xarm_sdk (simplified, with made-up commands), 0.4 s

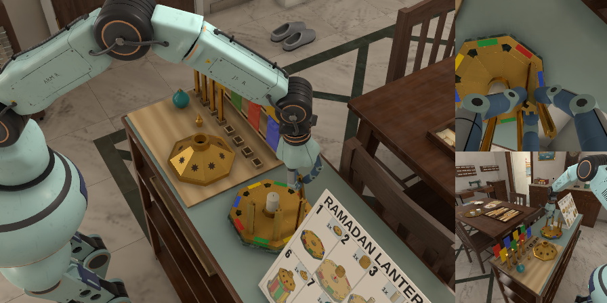R 535 -357 149, 13 -7 -99, 6 -100 8, 10, tips 0 -14 146, 11 6 146, -11 6 146. Base. Camera 29 -915 1052, 33 59 -74, 87 -50 -1
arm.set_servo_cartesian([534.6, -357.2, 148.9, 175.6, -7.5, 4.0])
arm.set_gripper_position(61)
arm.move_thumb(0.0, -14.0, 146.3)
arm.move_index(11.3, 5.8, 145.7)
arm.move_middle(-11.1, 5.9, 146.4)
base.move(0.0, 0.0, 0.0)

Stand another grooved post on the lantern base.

arm.set_servo_cartesian([544.2, -361.9, 147.1, 178.1, -3.4, 3.7])
arm.set_gripper_position(0)
arm.move_thumb(0.0, -4.0, 141.2)
arm.move_index(2.1, -0.6, 139.9)
arm.move_middle(-0.3, -2.4, 140.0)
base.move(-0.1, -0.2, 0.0)
